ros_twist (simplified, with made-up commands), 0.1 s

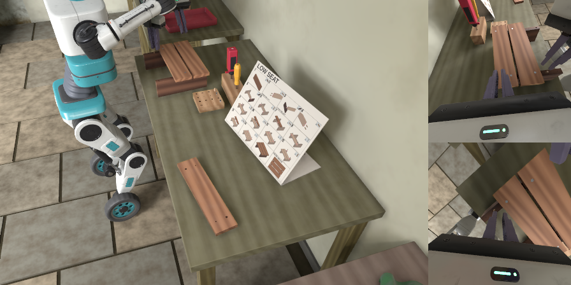R 373 82 129, 1 0 -100, 58 -81 0, 16. L 542 102 169, -6 -70 -71, -100 8 0, 9. Base. Camera -66 -1476 998, 32 64 -70, 90 -44 0

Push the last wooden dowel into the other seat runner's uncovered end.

right_twist: {linear: {x: 0.079, y: -0.184, z: 0.015}, angular: {x: 0.07, y: -0.09, z: 0.00}}
right_gripper: {position: 0.016}
left_twist: {linear: {x: 0.000, y: 0.000, z: 0.000}, angular: {x: 0.00, y: 0.00, z: 0.00}}
left_gripper: {position: 0.010}
cmd_vel: {linear: {x: 0.000, y: 0.000}, angular: {z: 0.00}}
